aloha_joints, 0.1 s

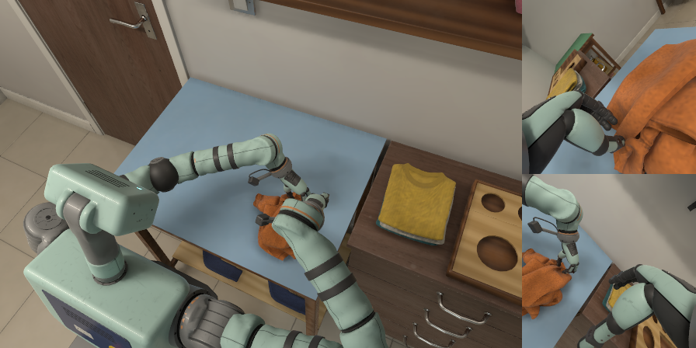R joints 12 100 42 134 130 -108 87, 385 -311 268, 0 0 -100, 100 0 0, 81, tips 13 -10 103, 18 89 104, 3 90 105. L joints 90 1 -48 49 100 -81 -13, 532 -199 45, 0 1 -100, 4 100 1, 18, tips 13 -24 105, 18 -55 106, 4 -55 105. Torso joints 159. Base. Camera -14 -481 1125, 45 32 -83, 46 -88 -10
[1.563, 0.011, -0.833, 0.860, 1.754, -1.409, -0.231, 0.23, 0.013, -0.024, 0.105, 0.018, -0.055, 0.106, 0.004, -0.055, 0.105, 0.215, 1.745, 0.736, 2.339, 2.275, -1.878, 1.524, 1.00, 0.013, -0.010, 0.103, 0.018, 0.089, 0.104, 0.003, 0.090, 0.105, 0.159, 0.000, 0.000, 0.000]

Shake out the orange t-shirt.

[1.557, 0.008, -0.836, 0.860, 1.747, -1.402, -0.236, 0.11, 0.013, -0.029, 0.105, 0.018, -0.048, 0.106, 0.004, -0.050, 0.105, 0.215, 1.745, 0.736, 2.339, 2.275, -1.879, 1.524, 1.00, 0.013, -0.010, 0.103, 0.018, 0.089, 0.104, 0.003, 0.090, 0.105, 0.159, 0.000, 0.000, 0.000]
